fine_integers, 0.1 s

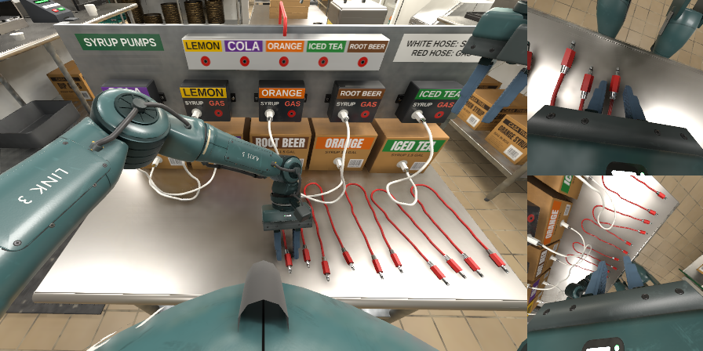R 420 -333 352, -1 -1 -100, -71 -70 1, 30. L 338 -58 16, -57 -5 -82, -8 100 0, 30. Base. Head 0 46. Camera 110 0 521, 70 0 -72, 0 -100 0
41998,-33262,35233,28900,-12087,-65,3020,33811,-5751,1576,1071,-25332,326,3020,0,0,0,-10,7990

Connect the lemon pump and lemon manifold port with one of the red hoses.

41788,-32752,34933,28696,-12447,111,3020,33810,-5751,1576,1077,-25337,329,20,0,25,1,-27,7975
